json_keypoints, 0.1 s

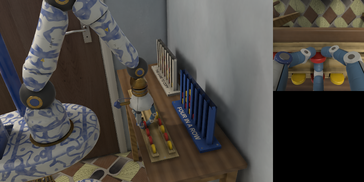R 406 -3 791, 1 0 -100, 50 87 1, 13, tips 0 -14 146, 13 7 146, -13 8 147. Base. Camera 287 -728 1425, 12 83 -54, 98 -20 -9
{"arm": {"points": [404.2, -3.3, 911.3, 397.5, -17.7, 791.2, 414.0, 11.1, 791.4], "thumb": [0.0, -14.2, 146.3], "index": [12.8, 6.5, 146.0], "middle": [-13.2, 7.7, 146.8]}, "base": [0.0, 0.0, 0.000]}

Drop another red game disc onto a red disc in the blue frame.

{"arm": {"points": [404.4, -3.5, 911.7, 400.0, -14.0, 791.6, 412.1, 7.0, 791.8], "thumb": [0.0, -9.2, 144.3], "index": [6.8, 4.5, 144.0], "middle": [-6.2, 3.7, 143.8]}, "base": [0.1, 0.0, 0.000]}
